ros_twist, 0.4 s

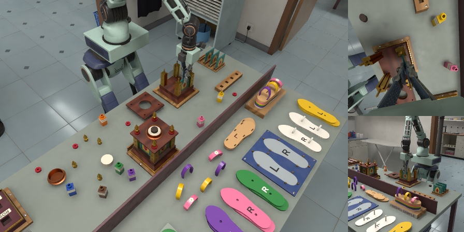R 436 86 906, 0 0 -100, 100 0 0, 3. Base. Camera 1030 -713 1746, -41 52 -75, 73 68 6

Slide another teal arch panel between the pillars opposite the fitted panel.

twist: {linear: {x: -0.001, y: -0.002, z: 0.001}, angular: {x: 0.00, y: 0.00, z: 0.00}}
gripper: {position: 0.019}
cmd_vel: {linear: {x: 0.000, y: 0.000}, angular: {z: 0.000}}
